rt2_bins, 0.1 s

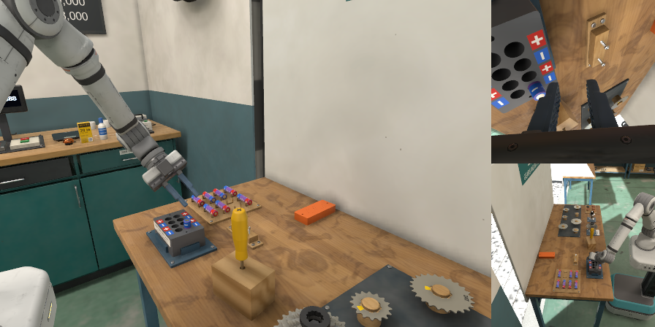R 482 304 116, 48 -50 -72, 87 17 46, 28. Camera 320 -433 446, 39 87 -31, 91 -42 -3

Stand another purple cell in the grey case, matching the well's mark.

0 133 134 127 146 111 93 191
